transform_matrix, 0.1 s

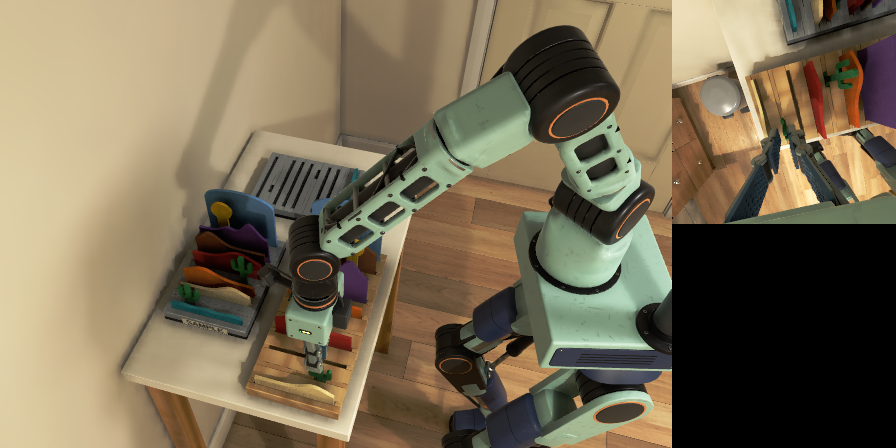R 455 152 904, 0 -1 -100, -25 -97 1, 15. Base. Camera 414 662 1823, 1 -65 -76, -100 -3 0
matrix: 0.967 -0.254 0.004 0.455 -0.254 -0.967 -0.007 0.152 0.005 0.005 -1.000 0.904; gripper: 0.015
base: 0.000 0.000 0.000

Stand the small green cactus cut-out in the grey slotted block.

matrix: 0.968 -0.253 0.003 0.455 -0.253 -0.967 -0.006 0.152 0.005 0.005 -1.000 0.900
